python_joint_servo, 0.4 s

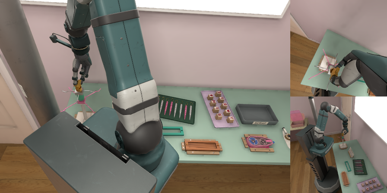R joints -68 21 115 44 52, 187 402 284, -58 -16 -80, 77 21 -60, 18, tips 15 24 124, 16 68 126, 7 45 63. Torso joints 740. Base. Camera -183 -164 872, 58 37 -72, 59 -81 6
arm.servo_j([-1.181, 0.359, 2.014, 0.768, 0.912])
arm.gripper.move(0.018)
arm.move_thumb(0.015, 0.024, 0.124)
arm.move_index(0.016, 0.068, 0.126)
arm.move_middle(0.007, 0.045, 0.063)
torso.move(0.740)
base.move(0.000, 0.000, 0.000)

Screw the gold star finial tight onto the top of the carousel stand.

arm.servo_j([-1.196, 0.278, 2.139, 0.721, 1.773])
arm.gripper.move(0.003)
arm.move_thumb(0.018, 0.041, 0.119)
arm.move_index(0.018, 0.050, 0.120)
arm.move_middle(0.007, 0.044, 0.064)
